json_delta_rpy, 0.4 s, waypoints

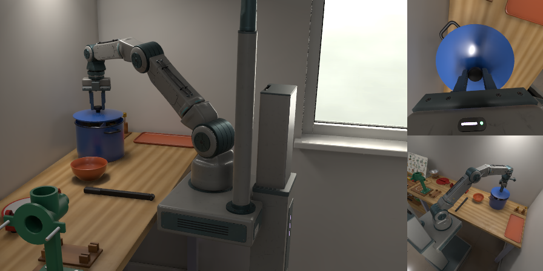R 653 -281 1066, 0 1 -100, -91 -42 0, 33. Base. Camera -391 1454 1590, 30 -90 -31, -95 -32 1

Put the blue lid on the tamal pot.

{"arm": {"position": {"x": -2.7, "y": 0.2, "z": -4.3}, "rotation": {"roll": -0.3, "pitch": -0.1, "yaw": 0.0}, "grip": 0.21}}
